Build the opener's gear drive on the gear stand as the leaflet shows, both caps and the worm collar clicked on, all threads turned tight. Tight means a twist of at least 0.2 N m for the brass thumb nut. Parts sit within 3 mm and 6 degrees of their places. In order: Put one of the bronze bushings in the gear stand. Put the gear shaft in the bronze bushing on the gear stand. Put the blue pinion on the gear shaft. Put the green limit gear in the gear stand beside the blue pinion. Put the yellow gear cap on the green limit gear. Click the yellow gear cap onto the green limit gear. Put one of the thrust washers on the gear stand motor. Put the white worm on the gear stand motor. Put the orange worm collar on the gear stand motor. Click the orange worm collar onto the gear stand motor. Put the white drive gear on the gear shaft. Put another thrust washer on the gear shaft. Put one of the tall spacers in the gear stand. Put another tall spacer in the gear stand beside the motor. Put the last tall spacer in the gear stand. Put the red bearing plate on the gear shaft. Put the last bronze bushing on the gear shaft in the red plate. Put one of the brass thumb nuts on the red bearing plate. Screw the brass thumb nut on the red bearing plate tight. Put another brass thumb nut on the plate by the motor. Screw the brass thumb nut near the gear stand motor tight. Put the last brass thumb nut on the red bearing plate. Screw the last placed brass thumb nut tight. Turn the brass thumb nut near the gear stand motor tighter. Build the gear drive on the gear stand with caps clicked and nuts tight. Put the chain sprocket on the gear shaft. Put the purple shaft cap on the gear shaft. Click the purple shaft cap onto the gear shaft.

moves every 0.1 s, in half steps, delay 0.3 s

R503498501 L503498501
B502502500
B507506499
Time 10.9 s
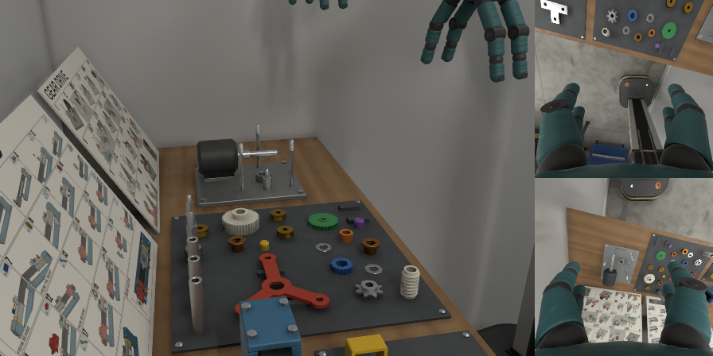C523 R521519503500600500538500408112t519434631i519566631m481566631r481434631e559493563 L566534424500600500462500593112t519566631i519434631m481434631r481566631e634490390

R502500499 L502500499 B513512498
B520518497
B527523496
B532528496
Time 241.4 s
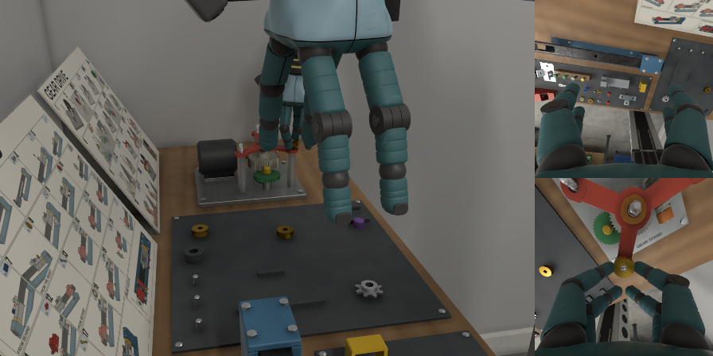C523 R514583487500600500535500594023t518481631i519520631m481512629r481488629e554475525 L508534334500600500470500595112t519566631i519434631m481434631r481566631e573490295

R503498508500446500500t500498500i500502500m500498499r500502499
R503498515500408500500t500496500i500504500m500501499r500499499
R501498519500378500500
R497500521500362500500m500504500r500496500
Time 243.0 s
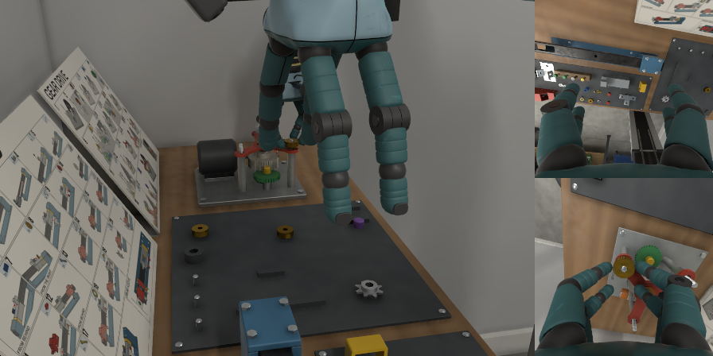C523 R507583492500600500420500440029t518477631i519523631m481523631r481477631e553476525 L508534334500600500470500595112t519566631i519434631m481434631r481566631e573490295

R500498476500352500500
R503498476500354500500
R508498476500354500500
R512498478501354502500
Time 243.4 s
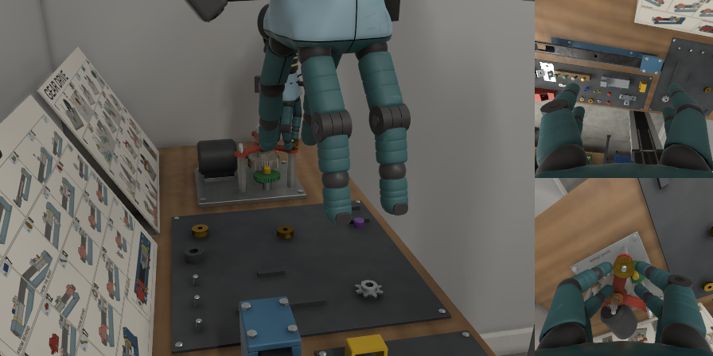C523 R505583489500600500493500400029t518477631i519523631m481523631r481477631e552478525 L508534334500600500470500595112t519566631i519434631m481434631r481566631e573490295

R517498482501354502500
R520498484500354500500
R524500489500354500500
R524500493500354500500
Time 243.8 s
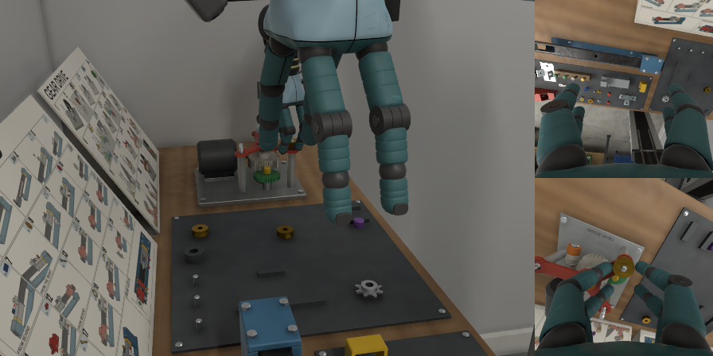C523 R506583485500600500570500429029t518477631i519523631m481523631r481477631e551479524 L508534334500600500470500595112t519566631i519434631m481434631r481566631e573490295

R525498498500354500500
R526498502500354500500
R522498504500378500500
R515498504500424500500
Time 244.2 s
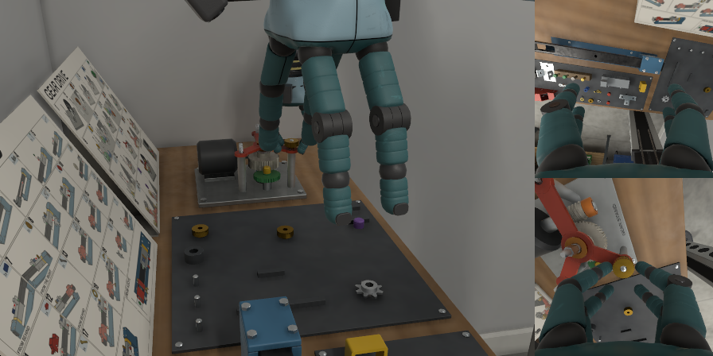C523 R510583484500600500600500505029t518477631i519523631m481523631r481477631e552478525 L508534334500600500470500595112t519566631i519434631m481434631r481566631e573490295

hold
hold
hold
hold
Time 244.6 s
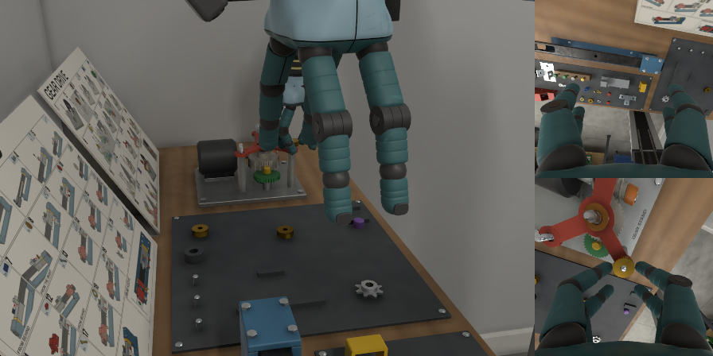C523 R512583485500600500583500556029t518477631i519523631m481523631r481477631e552476525 L508534334500600500470500595112t519566631i519434631m481434631r481566631e573490295

R502500499500502500500t500505500i500495500m500495500r500505500
R502500499500506500500t500503499i500495498m500495499r500504499
R501498497500512500500t500504500i500496500m500496500r500504500
R501498497501520502500t500503499i500495498m500496499r500504499
R498498497501540502500t500507498i500489497m500491497r500509497
